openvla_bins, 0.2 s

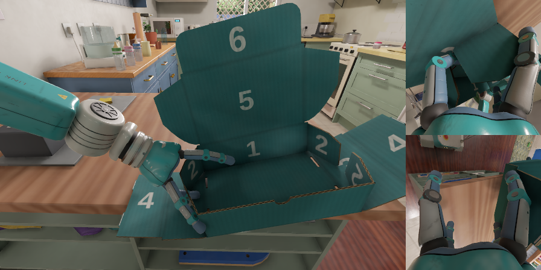R 356 77 341, -69 64 34, -55 -77 34, 126, tips 0 -73 123, 73 0 123, 0 74 122, -72 0 123. L 3 96 362, 81 50 31, -1 -51 86, 126, tips 0 88 114, 32 0 123, 0 -92 111, -73 0 123. Base. Head 0 31. Camera 1152, 0 -85 -52

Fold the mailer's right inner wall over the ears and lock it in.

112 117 124 128 138 122 255 128 128 128 128 128 128 128 127 129 128 128 128 128 128 128 128 128 128 255 128 128 128 128 128 128 128 128 128 128 128 128 128 128 128 128 128
